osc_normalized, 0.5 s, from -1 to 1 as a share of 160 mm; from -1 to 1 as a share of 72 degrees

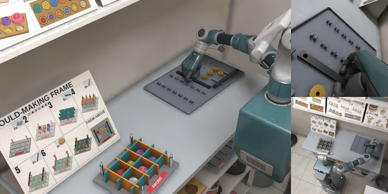R 591 -378 4, 0 -1 -100, 1 100 -1, 11, tips 18 29 107, 18 65 108, 6 43 74, -10 40 66, -22 39 60. Base. Camera -220 868 1034, 53 -59 -61, -75 -66 -1

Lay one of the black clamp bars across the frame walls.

[0.001, 0.003, -0.030, 0.000, 0.002, -0.003, 0.83, -0.005, 0.020, -0.001, -0.001, -0.015, 0.000, 0.000, 0.000, 0.000, 0.000, 0.000, 0.000, 0.000, 0.000, 0.000, 0.000, 0.000, 0.000]
